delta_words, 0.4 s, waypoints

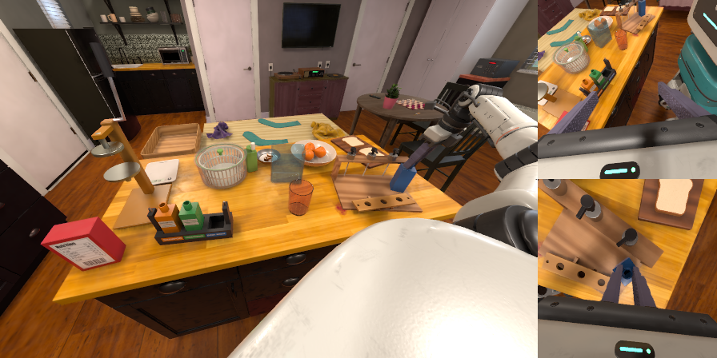R 541 395 561, -9 97 20, 91 0 41, 21. L -301 191 43, 54 66 52, 68 3 -74, 128. Base. Head -42 40. Camera 531, 0 64 77, 100 0 0

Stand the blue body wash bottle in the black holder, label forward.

R left 110 up 69 near 52 cw 11 close 6 E500500
